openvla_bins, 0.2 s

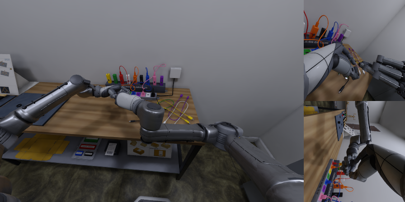R -128 -17 563, -10 -27 96, -95 -26 -17, 13, tips 15 29 134, 16 71 135, 6 47 81, -11 43 71. L -133 -7 596, 78 61 -16, -56 56 -61, 0, tips 18 -39 122, 19 -64 124, 7 -47 77, -11 -44 69. Base. Head 4 42. Camera 557, 0 -74 -68

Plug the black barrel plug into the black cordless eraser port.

128 128 128 128 128 128 34 128 128 128 128 128 128 128 128 128 128 128 128 128 128 128 128 128 128 24 128 130 128 128 127 128 128 128 128 128 129 129 128 128 128 128 128
